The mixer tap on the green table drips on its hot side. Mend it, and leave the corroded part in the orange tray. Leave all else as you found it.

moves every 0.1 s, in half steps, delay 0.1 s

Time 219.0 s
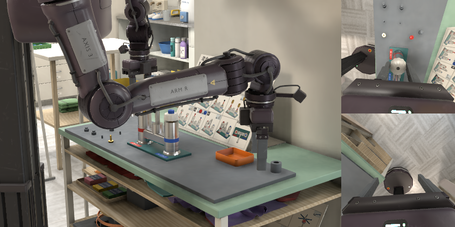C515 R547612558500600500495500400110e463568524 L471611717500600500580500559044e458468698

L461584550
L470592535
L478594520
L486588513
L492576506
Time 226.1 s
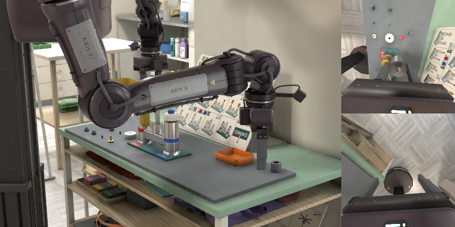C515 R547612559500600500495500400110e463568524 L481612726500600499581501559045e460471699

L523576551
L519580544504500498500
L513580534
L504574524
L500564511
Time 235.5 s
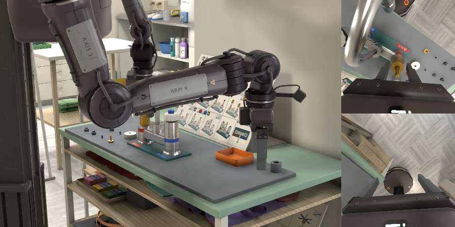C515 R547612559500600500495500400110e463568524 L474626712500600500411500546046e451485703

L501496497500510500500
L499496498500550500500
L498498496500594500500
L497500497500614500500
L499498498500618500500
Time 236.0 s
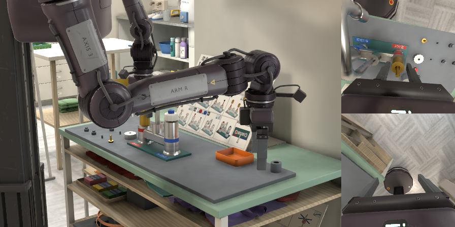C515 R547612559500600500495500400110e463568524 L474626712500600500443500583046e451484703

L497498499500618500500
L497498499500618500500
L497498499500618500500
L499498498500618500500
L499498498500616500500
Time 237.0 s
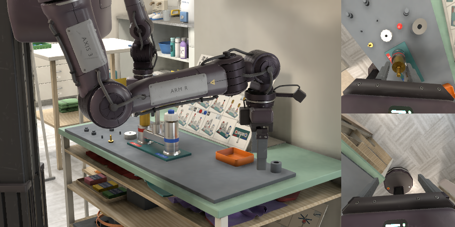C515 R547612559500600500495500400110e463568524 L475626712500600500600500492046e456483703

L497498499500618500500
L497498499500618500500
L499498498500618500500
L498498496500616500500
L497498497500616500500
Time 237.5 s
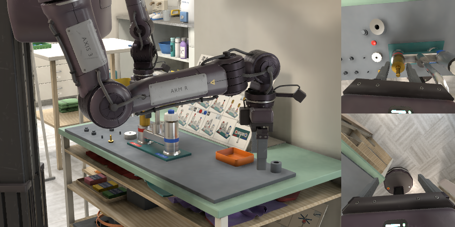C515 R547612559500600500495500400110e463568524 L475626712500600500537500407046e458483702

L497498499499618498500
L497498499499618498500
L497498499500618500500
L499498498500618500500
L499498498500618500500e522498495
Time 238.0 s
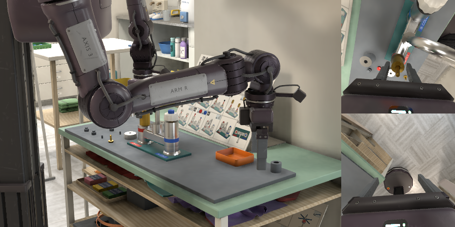C515 R547612559500600500495500400110e463568524 L474626712500600500432500427046e462482701

L499498498500616500500
L497498497500608500477
L497496497500568500500
hold
L497498499
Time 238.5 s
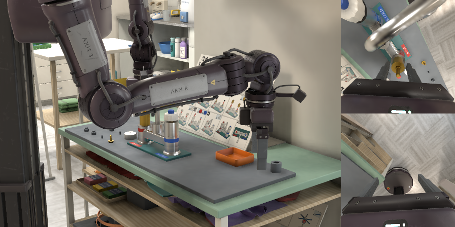C515 R547612559500600500495500400110e463568524 L475626712500600500400500504046e467481700

L497500499500500500500
hold
hold
hold
L497498499500450500500
L497498499500400500500
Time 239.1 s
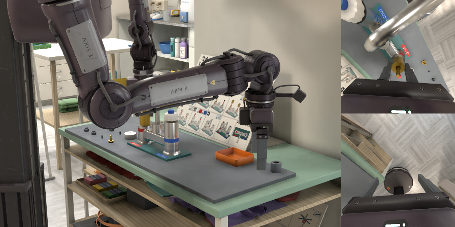C515 R547612559500600500495500400110e463568524 L475626712500600500400500499035e467481700

L497498499500384500500
L497498499500384500500
L497498499500384500500
L495498498500382500500
L495498498500382500500
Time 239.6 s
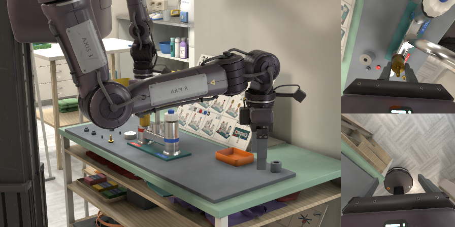C515 R547612559500600500495500400110e463568524 L475626712500600500456500410035e462482701

L495498498500382500500
L495498498500382500500
L495498498500382500500
L495498498500382500500
L495498498500384500500
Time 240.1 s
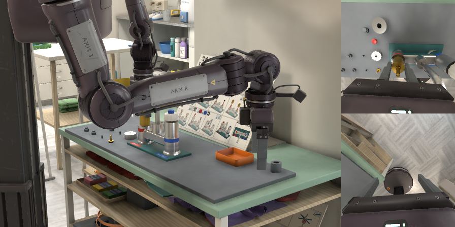C515 R547612559500600500495500400110e463568524 L475626712500600500562500422035e458482702

L497498497500382500500
L497498497500382500500
L497498497500382500500
L497498497500382500500
L497498497500384500500
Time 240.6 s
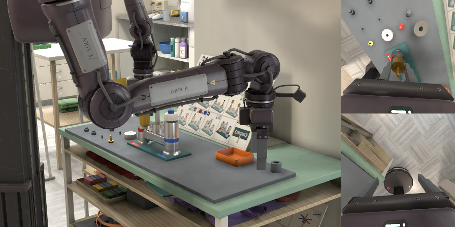C515 R547612559500600500495500400110e463568524 L475626712500600500598500522035e455483703

L497498497500384500500
L497498497500382500500
L497498497500382500500
L497498497500382500500
L497498497500382500500
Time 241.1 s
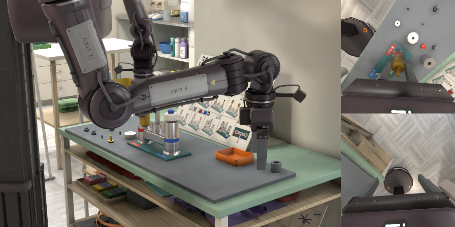C515 R547612559500600500495500400110e463568524 L475626712500600500523500597035e453484703

L497498499500382500500
L497498499500382500500
L497498499502384499500
L497498499500392500511
L496498500500432500500
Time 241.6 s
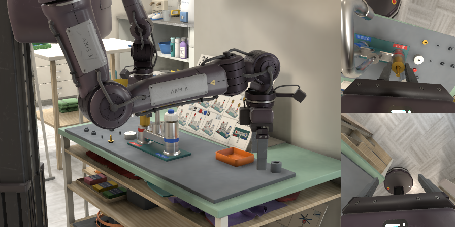C515 R547612559500600500495500400110e463568524 L475626712500600500423500564035e451484703

L496498500500476500500
hold
L499498498502508499500
L501498497502550499500
L500498496500594500500
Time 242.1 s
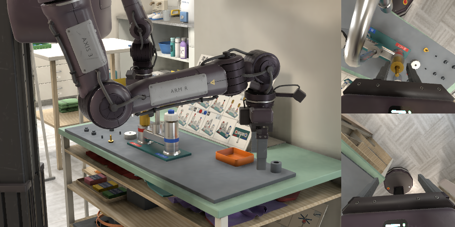C515 R547612559500600500495500400110e463568524 L474626712500600500415500553046e450484703

L497498499500614500500
L499498498500618500500
L499498498500618500500
L497498499500618500500
L497498499500616500500
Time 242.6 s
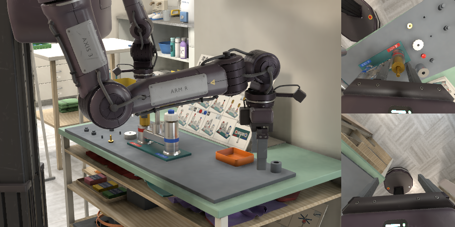C515 R547612559500600500495500400110e463568524 L475626712500600500508500600046e452484703

L497498499500616500500
L499498498500618500500
L499498498502618499500
L497498497502618499500
L497498497500618500500
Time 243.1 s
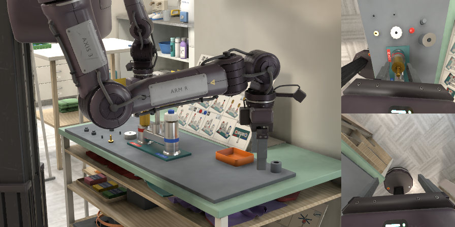C515 R547612559500600500495500400110e463568524 L475626712500600500593500536046e454483703

L499498498500616500500
L499498498500616500500
L499498498500618500500
L497498499500618500500
L497498499500618500500
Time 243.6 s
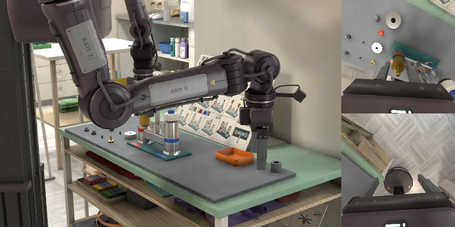C515 R547612559500600500495500400110e463568524 L475626712500600500573500432046e457483702

L499498498500618500500
L497498499500616500500
L497498497500616500500
L498496496500618500500
L499498498500618500500e524500496
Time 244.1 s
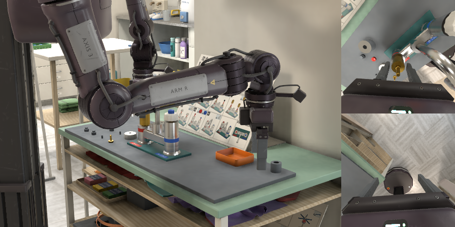C515 R547612559500600500495500400110e463568524 L475626712500600500471500404046e460482702

L497498499500618500500
L497498499500618500500
L499498498500616500500
L498498496500608500477
L497498497500568500500
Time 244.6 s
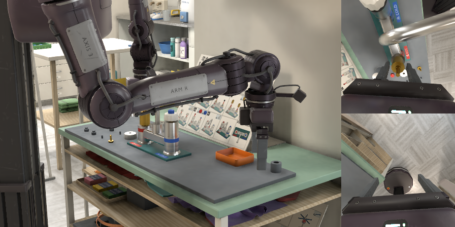C515 R547612559500600500495500400110e463568524 L475626712500600500401500484046e466481700

hold
L499498498
L497498499500500500500
hold
hold
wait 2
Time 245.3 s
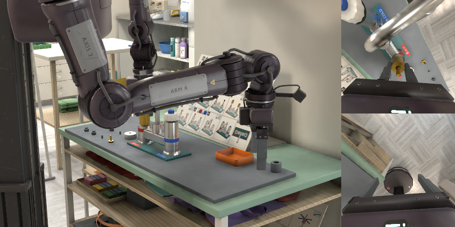C515 R547612559500600500495500400110e463568524 L475626712500600500400500504035e468481700

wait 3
L498498501500450500500
L498498501500400500500
L496498502500384500500
L496498500500382500500
L496498500500382500500
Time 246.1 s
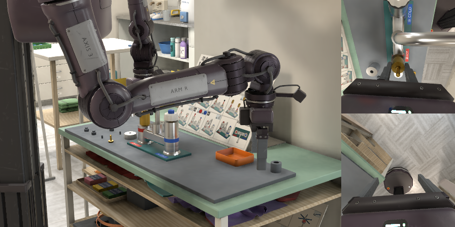C515 R547612559500600500495500400110e463568524 L475626712500600500421500439035e464481701

L496498500500382500500
L496498500500382500500
L496498500500382500500
L496498500500384500500
L496498500500384500500
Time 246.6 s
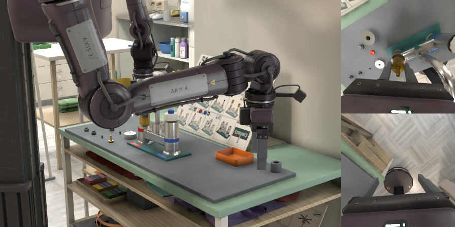C515 R547612559500600500495500400110e463568524 L475626712500600500521500402035e460482702

L496498500500382500500
L496498500500382500500
L496498500500382500500
L496498500500382500500
L496498500500382500500
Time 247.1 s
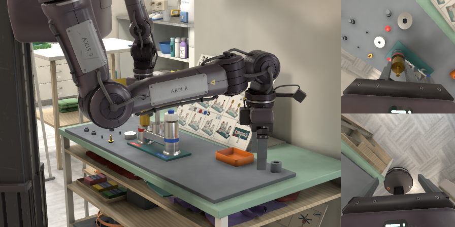C515 R547612559500600500495500400110e463568524 L475626712500600500597500477035e456483702

L496498500502384499500
L497498499502384499500
L497498499500382500500
L497498499500382500500
L497498499500382500500
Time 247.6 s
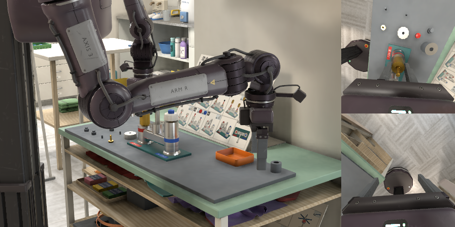C515 R547612559500600500495500400110e463568524 L475626712500600500564500577035e454483703

L497498499500382500500
L497498499500384500500
L497498499500384500500
L496498500500382500500
L496498502500382500500
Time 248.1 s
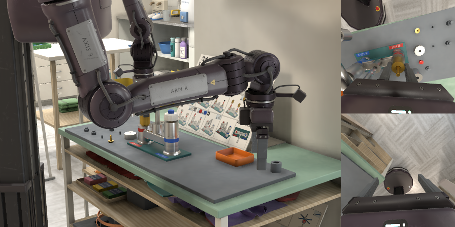C515 R547612559500600500495500400110e463568524 L475626712500600500458500591035e452484703

L496498502500390500511
L496498502500432500500
hold
hold
L498498496500508500500
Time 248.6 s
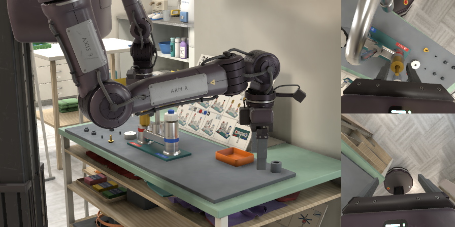C515 R547612559500600500495500400110e463568524 L474626713500600500412500548046e450484703

L500498496500548500500
L498498496500590500500
L498498496500608500500
L498498496500610500500
L499498498500610500500
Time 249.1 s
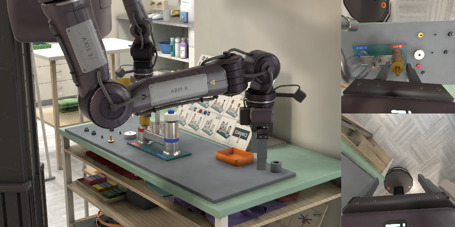C515 R547612559500600500495500400110e463568524 L475626712500600500461500592046e451484703

L497498499500612500500
L497498499500612500500
L499498498500612500500
L499498498499610498500
L499498498499610498500
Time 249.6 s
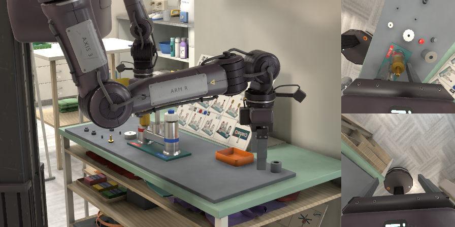C515 R547612559500600500495500400110e463568524 L475626712499600500562501579046e453483703

L497498499502612499500
L497498499502612499500
L497498497500610500500
L498498496500610500500
L499498498500610500500
